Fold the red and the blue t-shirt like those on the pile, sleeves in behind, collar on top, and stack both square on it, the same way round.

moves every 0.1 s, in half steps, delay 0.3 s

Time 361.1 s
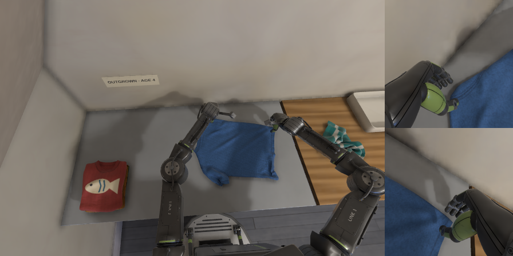C562 R611723371500600498516502599031t515524625i521570626m504570625r488570622l472572609e644656282 L529722384499600496482496402036t515479624i521428626m504428625r488428622l472425610e485675296

hold
R499496497
L497498497
hold
hold
R499498497
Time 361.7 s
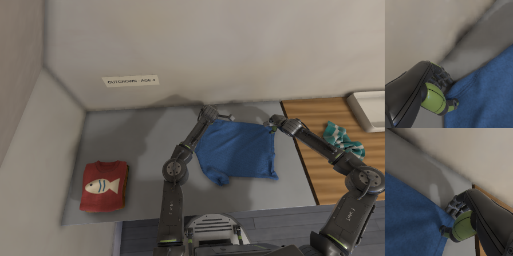C562 R611727371500600498516502599031t515524625i521570626m504570625r488570622l472572609e644658283 L529727384499600497482497402036t515479624i521428626m504428625r488428622l472425610e485677296

R499500497 L499502497
R497504497 L499504497
R499504497 L499504497
R499502497 L497504497
R499502497 L498504495
R496504498 L497504497
R498504499 L499504497
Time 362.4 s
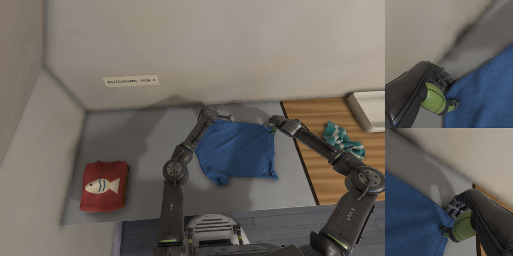C562 R611728370500600498516502599031t515524625i521570626m504570625r488570622l472572609e644658283 L529728385499600496482496402036t515479624i521428626m504428625r488428622l472425610e486677296

R499504497 L499504497
L499506497
hold
hold
Rt501505500i500494500m500495500r500495500l500495500 Lt500495500i500505500m500504500r500505500l500504500
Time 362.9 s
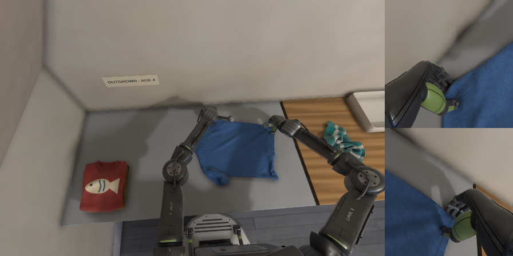C562 R611728371500600498516502599031t515524625i521570626m504570625r488570622l472572609e644659283 L529730384499600497482497402035t515479624i521429626m504428625r488428622l472425610e486678296

R499504497497500501500 L499506493
R498504495496500500500t500506500m500495500r500495500l500495500 L498504490i500506500m500504500r500505500
R499506493t500505500i500494500m500495500r500495500l500495500 L496504490500498500500t500496500i500506500m500504501r500505500l500505499
R498506490t500505500i500494500m500495500r500495500l500495500 Lt500496500i500506500m500504501r500505500
R498504488498500499500t500505500i500494500m500495500r500495500l500495500 L497506492t500496500i500506500m500505500r500505500l500505500
Rt500505500i500493500m500495500r500495500l500495500 L495506491t500496500i500506500m500506500r500505500l500505500
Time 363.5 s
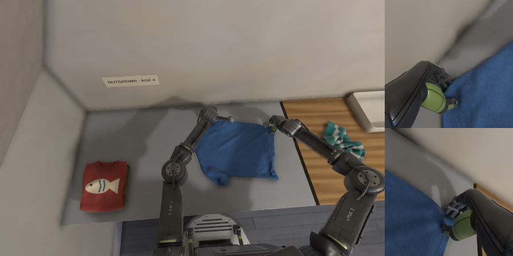C562 R611728370499600497516503599022t515528625i521565626m504565625r488565622l472567609e644659284 L529730384500600497482497402027t515474624i521433626m504432625r488433622l472429610e485678296

R499504491t500505500i500493500m500495500r500495500l500495500 L496506490t500496500i500506500m500506500r500505500l500505500
R498506490t500505500i500493500m500495500r500495500l500495500 Lt500496500i500507499m500505500r500505500l500505500
R499506491t500505500i500492499m500494500r500495500l500495500 L497506492t500496500i500507499m500506499r500505500l500505500
R499504491t500505500i500492499m500494500r500495500l500495500 L498506490t500496500i500507499m500506499r500505500l500505500
R499504491t500506500i500492498m500494500r500495500l500495500 L495506491t500496500m500505500r500506500l500505500
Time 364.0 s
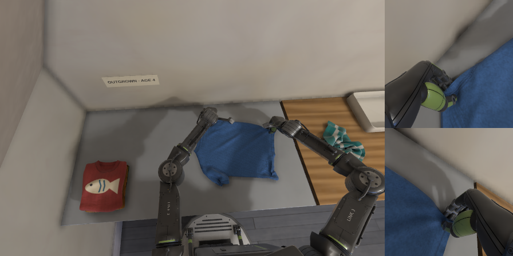C562 R610728369499600497516503599006t515535625i521556626m504557626r488557622l472559609e644658283 L529730382500600498482498402013t515468624i521441626m504440626r488441622l472437609e481678296

R499506491m500493499r500495500l501495500 L495506491t500496500i500505499m500505500r500506500l500505500
R499506493t501511497i499492498m500496498r500495500l501495500 Lt500496500i499505499m500505500r500506500l500505500
Rt502525490i498485494m501492495 Lt500495500i499506499m500506500r500505500l501505500
R500506496t504536482i497479490m501489493 Lt500499500i499501500m501506500l501505500
Rt505539480i498477489m501488493 L497506497t501486496i499509497m501505498
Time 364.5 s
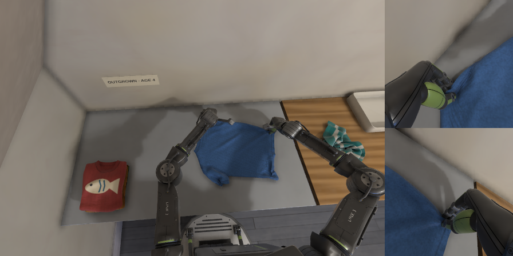C562 R610728368499600497516503599001t515537626i521552626m504553627r488551622l472552609e645658282 L529730381500600498482498402002t515464624i522447626m504446625r488448622l472444609e479679296

Lt503472488i498516493m501509495
R499504497 Lt505461481i498520490m501511493l500501500
Rm502490495
Ri497477489 Li501520491
Lt505463482
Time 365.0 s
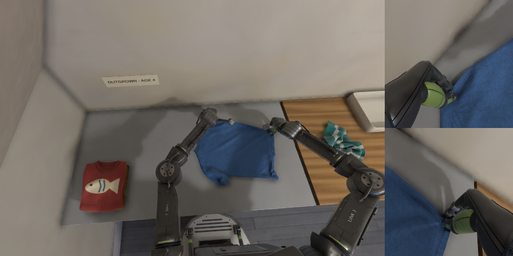C562 R610728367499600496516504599000t515538625i521552626m502551625r488547622l473549609e645658282 L529730381500600498482498402000t513465625i518450625m503450626r488453622l473450609e479679296

hold
hold
R499500497 L498500495
R500496496503500499500 L497496492503500499500
R499492493505500498500 L496488488504500500500
R498488490507500499500 L496480483507500499500
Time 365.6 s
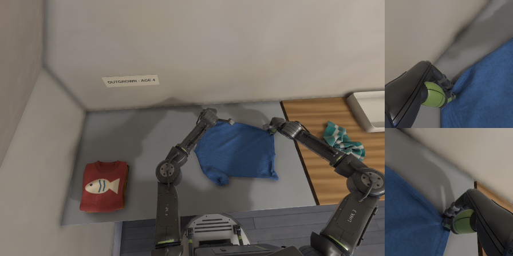C562 R610728367499600496516504599000t515539625i522552626m502550625r488547622l473549609e645658282 L528730381500600497482497402000t515463625i520448626m502450626r488453622l473451609e479679296

R496482490507500499500 L496472479509500499500
R496480488509500499500 L495468476509500499500
R497478486510500498500 L494466474510502498500
R498478484510500498500 L493464471512502498500
R496478483512500498500 L493460469514500497500
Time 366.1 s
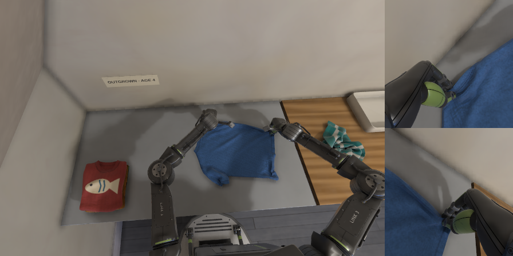C562 R610726366501600501516499599000t515540625i522552626m502548624r488547622l473549609e647658280 L528726377500600503482503402000t515462625i520447626m502450626r488453622l473451609e472677295

R495478481516500498500 L493458469517500496500
R496478479516500498500 L492456466517500496500e457482489
R496480479516500498500 L493458465517500496500
R495484476514500497500 L494464467519500497500
R495488476514500497500e513500484 L493474471519500497500
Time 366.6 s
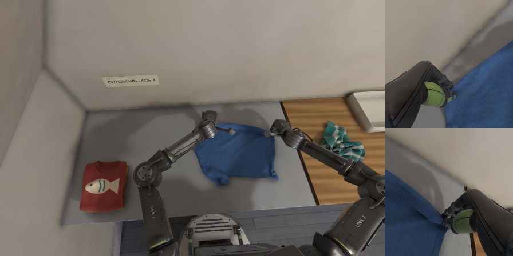C562 R609720362503599513516487598000t515540625i522552626m502548625r488547622l473549609e652657275 L527716370503599516482516403000t515462625i520447626m502450626r488453622l473451609e460675292

R495492476517498496500 L492486473519500497500
R496498474519498497500 L494500474519500495500
R494504474519500497500 L495508476521500496500
R496504474520500498500 L494512478521500496500
R495506476520500498500 L494516482521500496500
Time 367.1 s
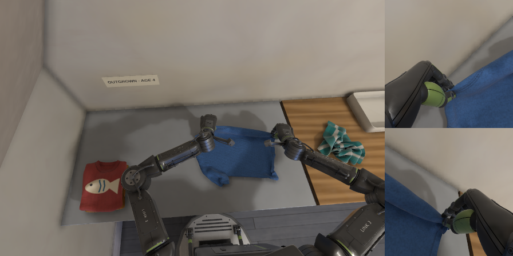C562 R609717357505596528515472595000t515540625i522552626m502548625r488547622l473549609e656657270 L525709363506594533482534407000t515462625i521447626m502450626r488453622l473451609e450673288

R494508478519500497500 L497520486521500496500
R495510481517500496500t505536482 L498524490519500497500
R497510486516500498500 L499530493516500498500
R496510488514500497500 L498530495514498497500e499530493
R498508490512500498500 L497528497512498498500
